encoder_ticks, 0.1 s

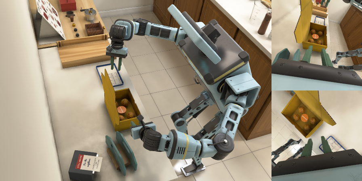R joints 124 35 -67 84 95 -96 -5, 595 -162 211, 14 31 -94, 83 -55 -6, 30. L joints 115 49 -75 75 139 -74 -71, 602 209 168, -1 -86 -50, -100 1 0, 30. Torso joints 339. Base. Camera 962 981 1283, -28 -63 -72, -94 34 6
3463,2446,1291,3009,3130,958,1993,30,3361,2611,1190,2896,3627,1204,1245,30,339,0,0,2048

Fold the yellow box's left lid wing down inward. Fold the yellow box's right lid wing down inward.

3475,2402,1299,2875,3153,941,1776,30,3387,2502,1182,2700,3627,1138,1191,30,338,0,0,2048
